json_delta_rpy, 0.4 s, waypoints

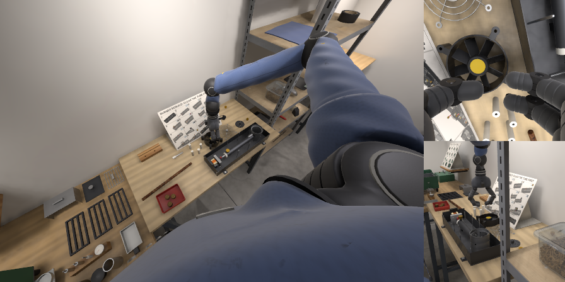R 660 -281 954, -1 0 -100, -99 13 1, 24, tips 0 -24 158, 15 22 159, -15 23 159. Base. Head -24 55. Camera 124 -37 1727, 52 -23 -82, -41 -91 0

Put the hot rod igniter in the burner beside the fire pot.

{"arm": {"position": {"x": 7.0, "y": 106.3, "z": -12.3}, "rotation": {"roll": 0.0, "pitch": -0.1, "yaw": -3.7}, "grip": 0.12, "thumb": {"thumb_x": 0.0, "thumb_y": 2.2, "thumb_z": 0.3}, "index": {"index_x": 0.0, "index_y": -2.1, "index_z": -0.1}, "middle": {"middle_x": 0.0, "middle_y": -0.7, "middle_z": -0.1}}}
